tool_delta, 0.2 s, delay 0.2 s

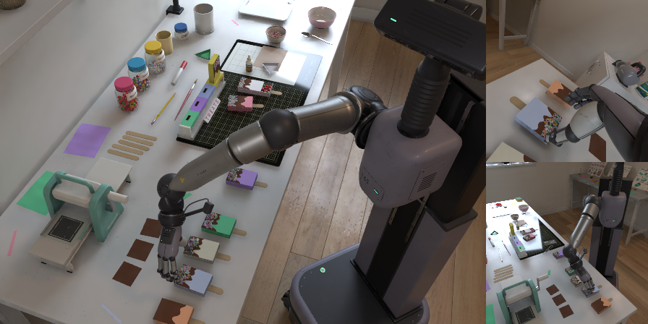R -155 1046 578, 24 97 -10, -37 -1 -93, 66, tips 12 0 105, 18 79 106, 3 79 105, -11 79 102. Base. Camera 1122, 0 75 66, 100 1 0

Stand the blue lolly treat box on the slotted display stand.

R501500558500501500501t500499500i500501500m500501500r500501500 B500500500
